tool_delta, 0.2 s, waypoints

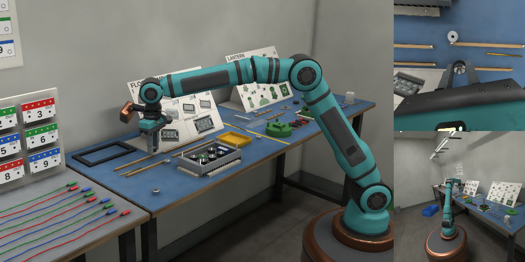R -161 677 1588, 0 100 0, -48 0 -88, 28. Base. Camera 730, 0 36 93, 100 -1 0

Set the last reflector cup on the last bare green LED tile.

R539485455500500494472 B500500500
